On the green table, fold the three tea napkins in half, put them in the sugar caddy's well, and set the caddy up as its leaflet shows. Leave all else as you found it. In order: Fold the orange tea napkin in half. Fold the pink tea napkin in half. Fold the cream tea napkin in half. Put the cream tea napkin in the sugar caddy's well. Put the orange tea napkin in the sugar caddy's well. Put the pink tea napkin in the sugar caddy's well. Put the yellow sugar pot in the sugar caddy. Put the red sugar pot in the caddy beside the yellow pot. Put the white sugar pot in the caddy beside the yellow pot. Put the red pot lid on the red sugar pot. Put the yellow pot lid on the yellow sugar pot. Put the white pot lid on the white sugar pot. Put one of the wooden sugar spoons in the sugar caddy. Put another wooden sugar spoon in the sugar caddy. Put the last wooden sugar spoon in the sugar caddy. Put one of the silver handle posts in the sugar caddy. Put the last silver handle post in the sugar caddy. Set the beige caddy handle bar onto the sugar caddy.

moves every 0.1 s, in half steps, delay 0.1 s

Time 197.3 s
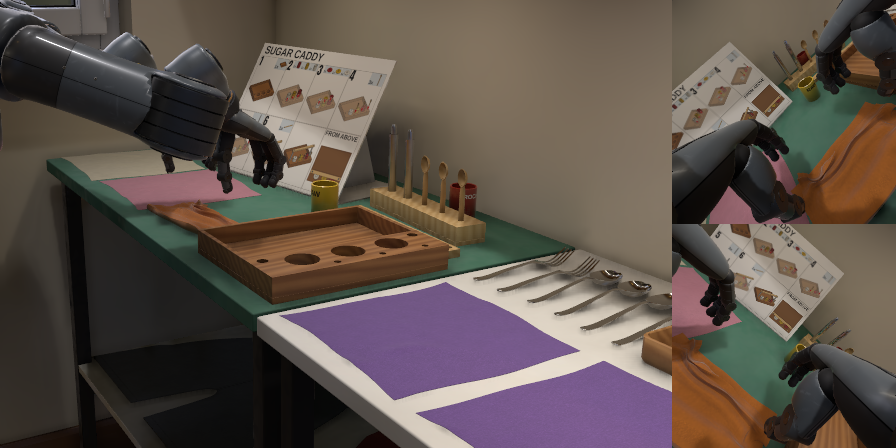C516 R465588627501600502573498568054t517511623i527582624m506583625r484582621e456544517 L435591660499600499409499458061t517492623i527415625m506414624r484414621e340531704

R501482506500506500500t500496500i500504500m500504500r500504500 L506480511500504500500i500499500
R499490504 L503490507500502500500
Rt500498500
hold
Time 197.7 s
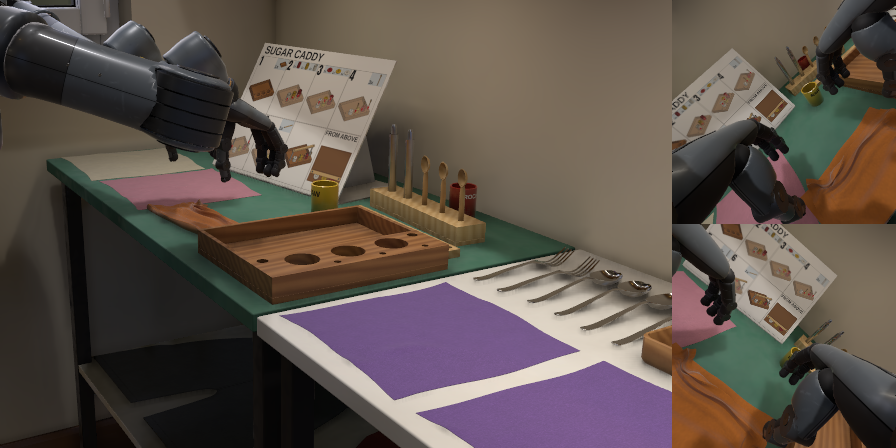C516 R465584628501600501575498566063t517507623i527587625m506587625r484587621e457542520 L437587662499600499408499461063t517493623i527414625m506414624r484413621e339527704

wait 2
B500500504
B500500517
B500500535
B500500552
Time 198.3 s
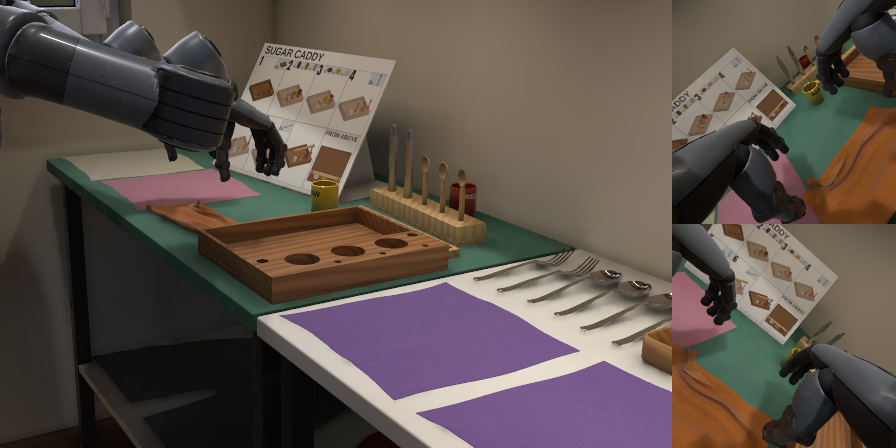C516 R465584630501600501574498567064t517507623i527587625m506587625r484587621e458542522 L435587663499600499409499459063t517493623i527414625m506414624r484413621e337527704

R497498506 L497500506 B500500563
B500500567
L498498500 B500500566
B500500558
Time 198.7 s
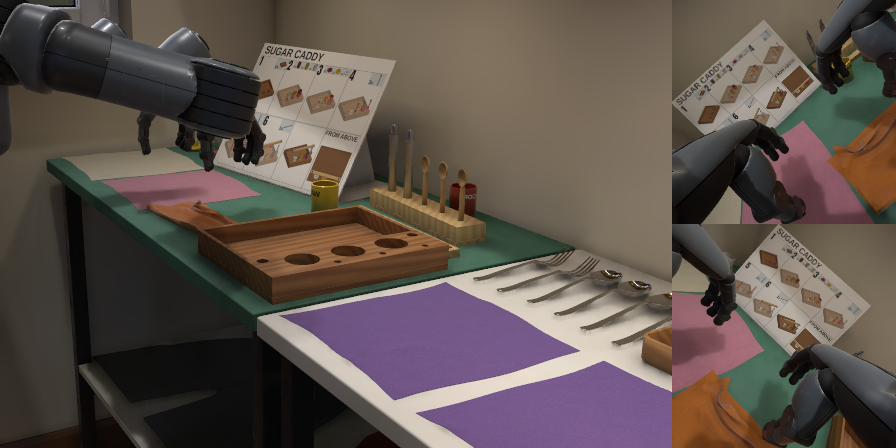C516 R453584651501600501562498579064t517507623i527587625m506587625r484587621e465542543 L418587679499600499417499444063t517493623i527414625m506414624r484413621e314527702

R500500498 B500500547
B501500532
L502500498 B501500514
R503500496
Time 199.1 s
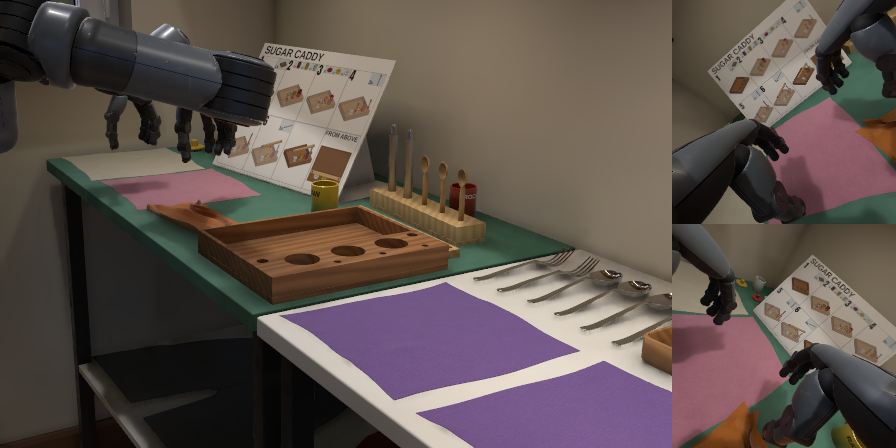C516 R440584666501600501549498587064t517507623i527587625m506587625r484587621e468542562 L401587689500600499426499432063t517493623i527414625m506414624r484413621e295527696

hold
hold
R500500500 L500500500
hold
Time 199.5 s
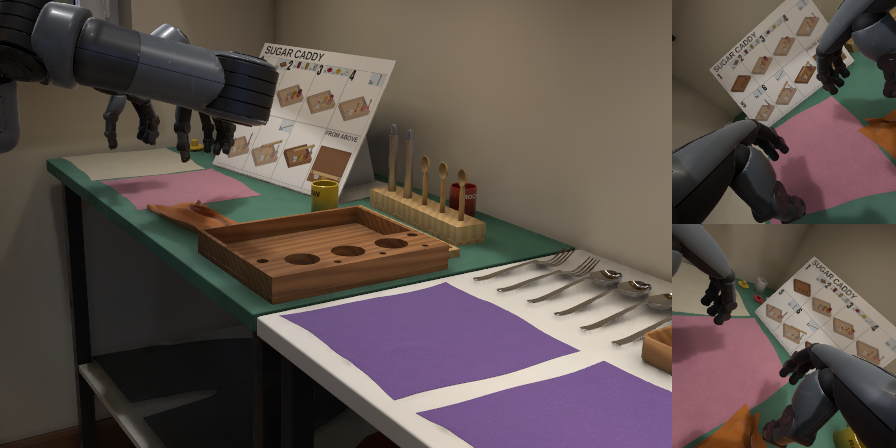C516 R440584666500600502549498587064t517507623i527587625m506587625r484587621e468542562 L402587689499600499427499432063t517493623i527414625m506414624r484413621e295527696

hold
hold
hold
hold
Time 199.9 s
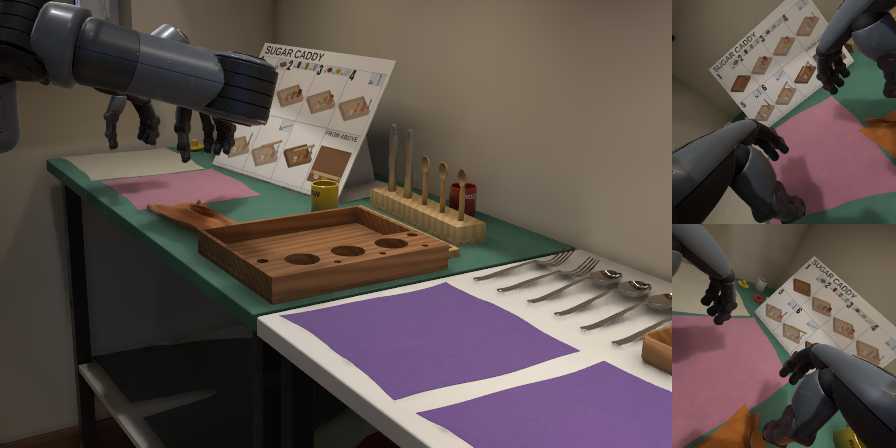C516 R440584666500600502549498587064t517507623i527587625m506587625r484587621e468542562 L402587689499600499427499432063t517493623i527414625m506414624r484413621e296527696

R499502504500502500500 L503502507500502500500
R497506508500506500500 L505506515500506500500
R496510513500510500500 L511510528500510500500
R494514519500514500500 L517514540500514500500t500501500i500499500m500499500r500499500
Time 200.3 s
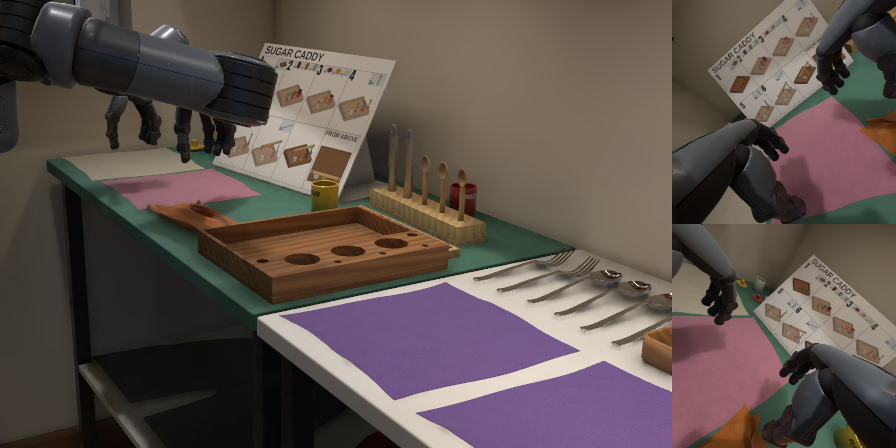C516 R440585667500600502551498586064t517507623i527587625m506587625r484587621e468543563 L402587690499600499425499434063t517493623i527414625m506414624r484413621e296527696

R494516523500518498500 L520514546500518500500
R492516523500520498500t500499500m500501500r500501500 L520516548500520498500
R492516523500518500500 L520516548500518498500
R492516523500518500500 L518516548500518500500
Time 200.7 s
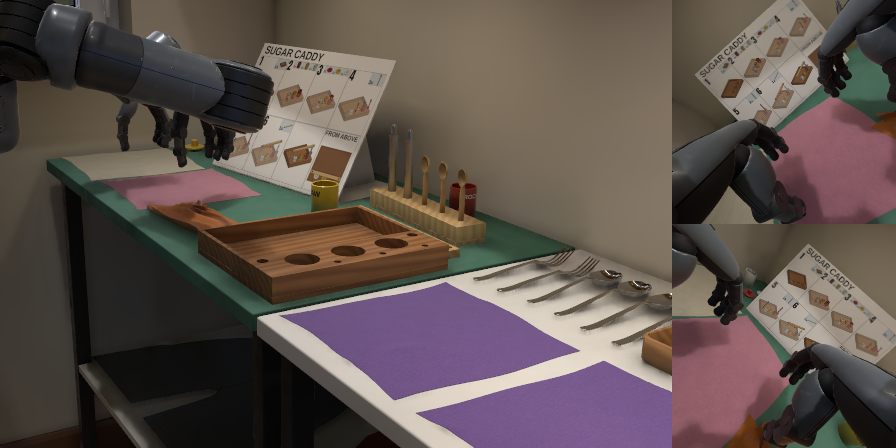C516 R438588672501600501561498579064t517507623i527587625m506587625r484587621e466546570 L406591700499600499417499444065t517494623i527413625m506413624r484413621e296528696

R494518521500518500500 L520514548502518500500
R494518521500518498500i500501500 L520516546502518498500
R494520521500516498500 L518520544500516498500e518500503
R492524519500514500500 L515524537500514500500e522500504
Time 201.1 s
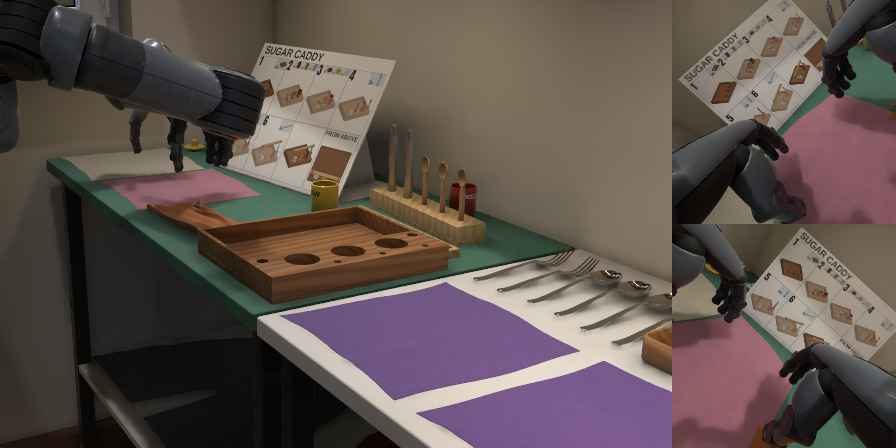C516 R437592677501600501572499570065t517506624i527587625m506588625r484588621e462550578 L411594710499600500410499456065t517494623i527413625m506413624r484413621e300528697

R494534511500508500500 L510532524500510500500
R497540504500504500500 L504538511
R500532500e496508501 L502534502
R498522500e498502500 L500522500
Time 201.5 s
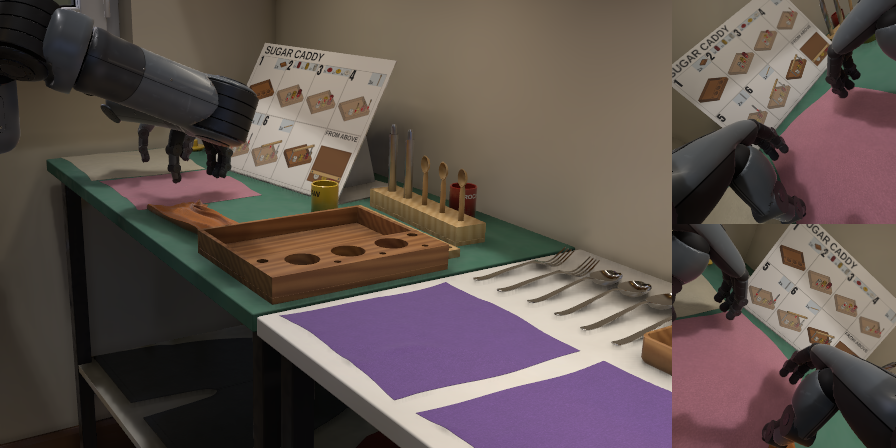C516 R436599679501600501576499564065t517506624i527588625m506588625r484588621e459554582 L413601716499600499407499463065t517494623i527413625m506413624r484412621e303530697

R500510500 L498510500
hold
hold
hold
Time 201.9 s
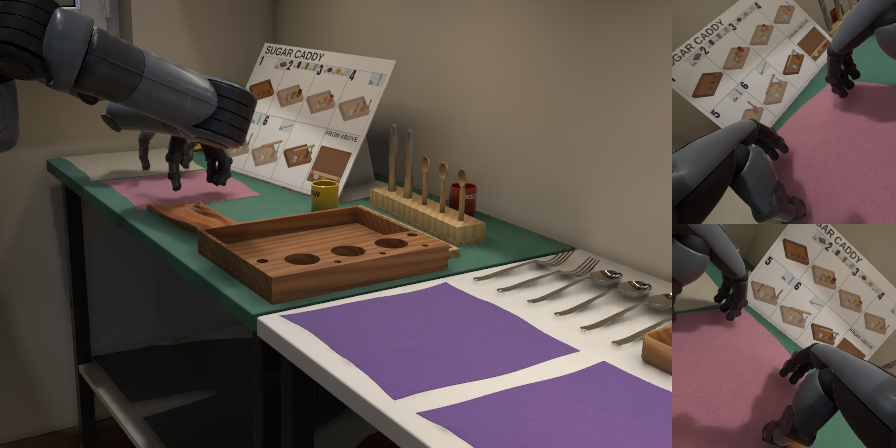C516 R436602680501600501576499564065t517506624i527588625m506588625r484588621e459554582 L413604716499600499407499462065t517494623i527413625m506413624r484412621e304532697

hold
R500504500 L500504500
R500508500 L502508500
R502514500 L502514500
R502518498502502500500 L502516500
R500516498 L500516500
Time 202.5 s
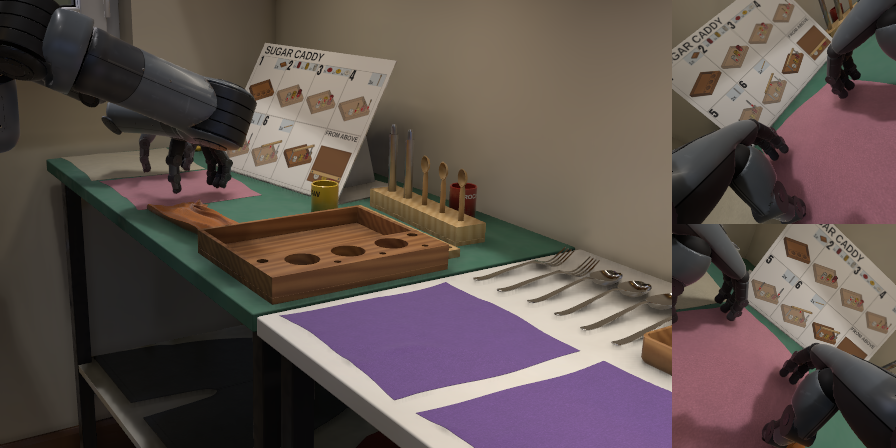C516 R436604680501600501576498564065t517506624i527588625m506588625r484588621e459555581 L413606716499600499407499463065t517494623i527413625m506413624r484412621e304533697

R500510500 L500512500
hold
hold
hold
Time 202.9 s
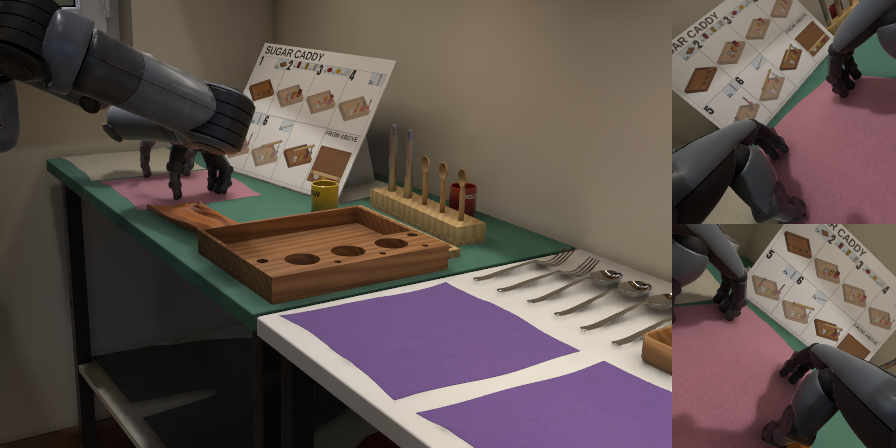C516 R436607680501600502577498564065t517506624i527588625m506588625r484588621e458556581 L413609716499600499407499462065t517494623i527413625m506413624r484412621e305534697

R500502500
R500504500 L500504500
R500506500 L500506500
R500506500 L500508500
R500506498 L500506500
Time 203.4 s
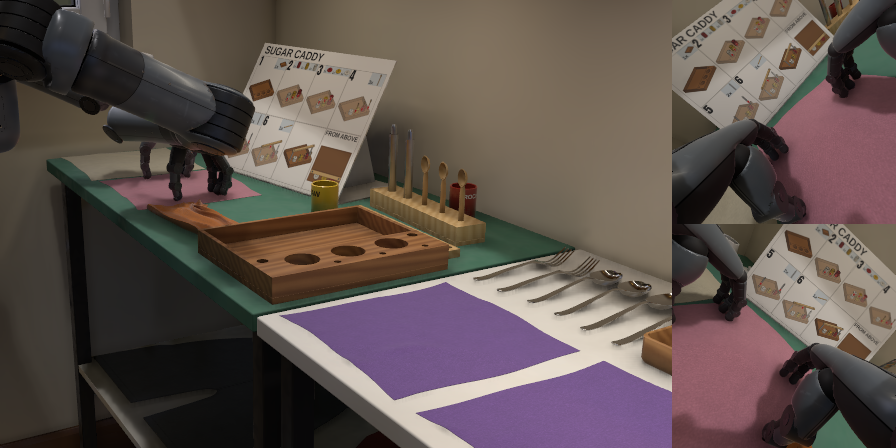C516 R436607680501600502577498564065t517506624i527588625m506588625r484588621e458556581 L413609716499600499407499462065t517494623i527413625m506413624r484412621e305535697

R498506498 L498508500m500499501
R500508500t500499500 L500508500
Li500499500
hold
